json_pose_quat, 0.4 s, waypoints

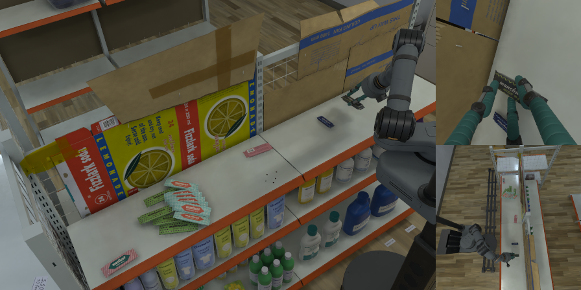R 572 -165 78, 60 0 -80, -39 -87 -30, 38. Base. Camera -413 1049 1227, 65 -33 -69, -51 -86 -7
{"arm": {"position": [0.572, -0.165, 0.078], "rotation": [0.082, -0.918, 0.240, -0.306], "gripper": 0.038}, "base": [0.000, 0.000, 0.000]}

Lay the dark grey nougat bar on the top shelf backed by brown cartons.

{"arm": {"position": [0.583, -0.169, 0.037], "rotation": [0.081, -0.919, 0.235, -0.307], "gripper": 0.037}, "base": [0.000, -0.001, 0.000]}
